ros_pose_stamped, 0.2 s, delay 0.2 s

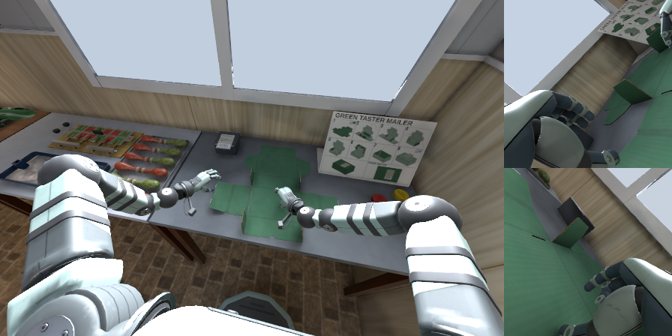R 549 -15 28, 35 21 -91, 77 49 41, 32, tips 12 9 104, 12 70 105, 5 37 62, -8 34 56. L 529 264 85, 49 -31 -82, -70 42 -58, 45, tips 17 -12 104, 18 -70 106, 4 -70 105, -10 -70 102. Base. Camera 129 17 698, 64 13 -76, 21 -98 0
right_pose: {position: {x: 0.5490, y: -0.0152, z: 0.0278}, orientation: {x: 0.470, y: 0.857, z: 0.181, w: 0.103}}
right_gripper: {position: 0.0319}
right_thumb: {thumb_x: 0.0118, thumb_y: 0.0087, thumb_z: 0.1044}
right_index: {index_x: 0.0122, index_y: 0.0698, index_z: 0.1051}
right_middle: {middle_x: 0.0053, middle_y: 0.0366, middle_z: 0.0621}
right_ring: {ring_x: -0.0083, ring_y: 0.0337, ring_z: 0.0556}
left_pose: {position: {x: 0.5286, y: 0.2636, z: 0.0851}, orientation: {x: -0.469, y: 0.829, z: -0.267, w: 0.145}}
left_gripper: {position: 0.0452}
left_thumb: {thumb_x: 0.0170, thumb_y: -0.0121, thumb_z: 0.1042}
left_index: {index_x: 0.0176, index_y: -0.0700, index_z: 0.1056}
left_middle: {middle_x: 0.0035, middle_y: -0.0698, middle_z: 0.1053}
left_ring: {ring_x: -0.0104, ring_y: -0.0704, ring_z: 0.1022}
base: {forward: 0.0000, left: 0.0000, turn_left: 0.000}

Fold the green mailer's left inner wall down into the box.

right_pose: {position: {x: 0.5485, y: -0.0140, z: 0.0230}, orientation: {x: 0.470, y: 0.857, z: 0.183, w: 0.103}}
right_gripper: {position: 0.0346}
right_thumb: {thumb_x: 0.0165, thumb_y: 0.0058, thumb_z: 0.1046}
right_middle: {middle_x: 0.0053, middle_y: 0.0366, middle_z: 0.0620}
right_ring: {ring_x: -0.0084, ring_y: 0.0336, ring_z: 0.0551}
left_pose: {position: {x: 0.5234, y: 0.2857, z: 0.0654}, orientation: {x: -0.435, y: 0.824, z: -0.320, w: 0.169}}
left_gripper: {position: 0.0483}
left_thumb: {thumb_x: 0.0127, thumb_y: -0.0093, thumb_z: 0.1042}
left_index: {index_x: 0.0176, index_y: -0.0702, index_z: 0.1056}
left_middle: {middle_x: 0.0035, middle_y: -0.0699, middle_z: 0.1053}
left_ring: {ring_x: -0.0104, ring_y: -0.0703, ring_z: 0.1022}
base: {forward: -0.0001, left: 0.0000, turn_left: 0.000}
